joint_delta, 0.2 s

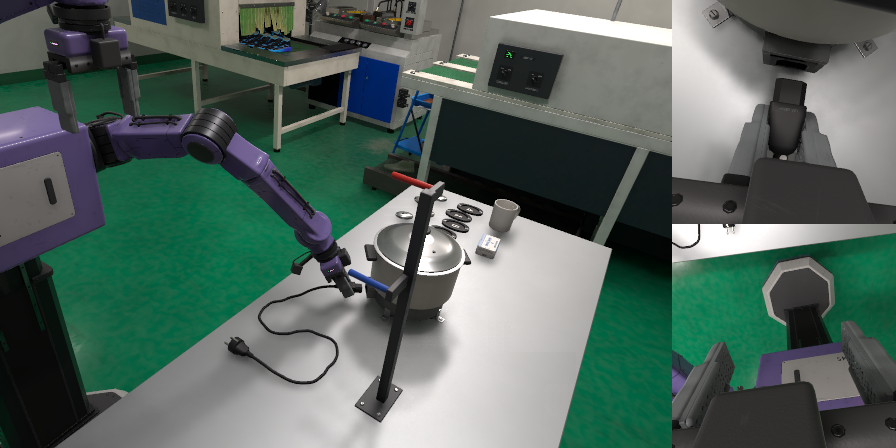R joints 146 2 87 62 83 146 -169, 354 52 559, 0 0 -100, 0 -100 0, 94. L joints 111 4 -30 82 89 -16 -51, 593 509 37, 42 28 -86, 56 -83 1, 27. Torso joints 766. Camera 985 -357 809, -39 76 -52, 86 51 9

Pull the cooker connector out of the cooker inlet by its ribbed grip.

R502501499499500502497500 L464469443460378373733474 T499
